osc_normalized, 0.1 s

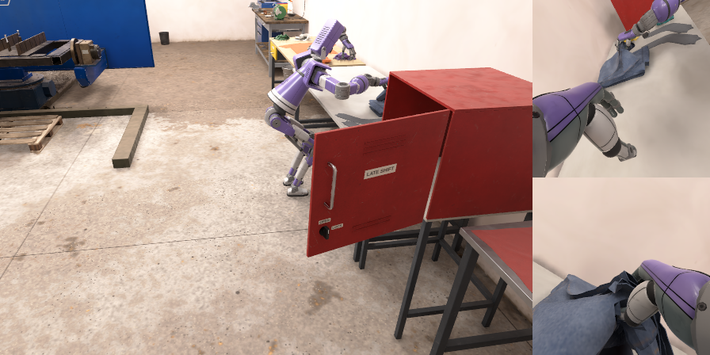R 599 -307 953, 66 0 -75, 75 -1 66, 12, tips 10 36 123, 20 62 125, 4 63 126, -13 62 122. L 429 211 1064, 1 1 -100, -50 86 0, 62, tips 15 -8 125, 21 -85 125, 4 -86 125, -12 -86 122. Base. Camera -667 -2786 1742, 13 86 -50, 99 -15 0

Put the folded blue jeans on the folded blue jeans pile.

[-0.032, -0.005, -0.042, -0.004, -0.010, 0.005, 1.00, 0.000, 0.000, 0.000, 0.000, 0.000, 0.000, 0.000, 0.000, 0.000, 0.000, 0.000, 0.000, 0.000, 0.000, 0.000, 0.000, 0.000, 0.000, -0.30, 0.000, 0.000, 0.000, 0.000, 0.000, 0.000, 0.000, 0.000, 0.000, 0.000, 0.000, 0.000, 0.000, 0.000, 0.000]
